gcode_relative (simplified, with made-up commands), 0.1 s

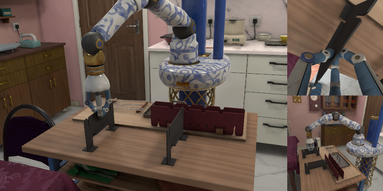R 629 -161 100, -1 1 -100, -2 100 1, 0, tips 0 -10 146, 6 3 146, -4 2 146. Base. Camera 1452 349 482, -88 -36 -32, -37 93 -4

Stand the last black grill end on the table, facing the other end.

G91 G1 X0.1 Y-0.1 Z-1.1 A0.0 B0.0 C0.0 S24.1
M100 (thumb) 0.0 -5.3 3.7
M100 (index) 6.1 3.3 7.1
M100 (middle) -6.7 3.7 7.8
